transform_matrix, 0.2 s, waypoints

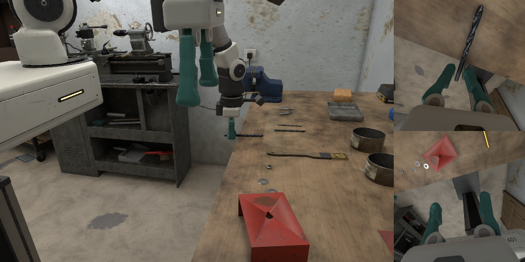R 401 29 1149, 0 0 -100, 0 -100 0, 72. L 359 478 890, 0 0 -100, 14 -99 0, 16. Camera 492 -268 1223, -29 88 -39, 96 29 -5
right matrix: 1.000 0.000 -0.003 0.401 0.000 -1.000 -0.001 0.029 -0.003 0.001 -1.000 1.149; gripper: 0.072
left matrix: 0.990 0.141 -0.004 0.359 0.141 -0.990 0.001 0.478 -0.004 -0.001 -1.000 0.890; gripper: 0.016

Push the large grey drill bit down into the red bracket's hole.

right matrix: 1.000 0.000 -0.002 0.401 0.000 -1.000 0.000 0.029 -0.002 0.000 -1.000 1.149
left matrix: 0.990 0.141 0.002 0.359 0.141 -0.990 0.005 0.477 0.002 -0.005 -1.000 0.890; gripper: 0.000
